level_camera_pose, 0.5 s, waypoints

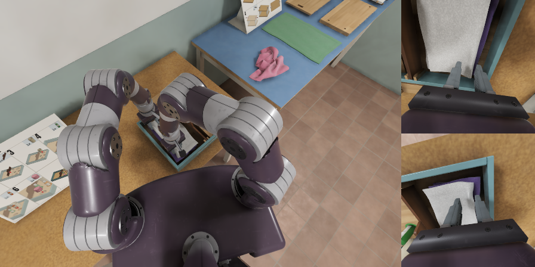R -117 813 321, -1 100 1, -73 0 -68, 32. L -234 812 451, 0 100 1, -73 1 -68, 32. Base. Camera 880, 0 90 44, 100 0 0
R471703330499600501427500432032 L442703363500600501427501432032 B500500500

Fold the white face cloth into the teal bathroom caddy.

R474685330499600500427499432043 L439685359500600501427501432038
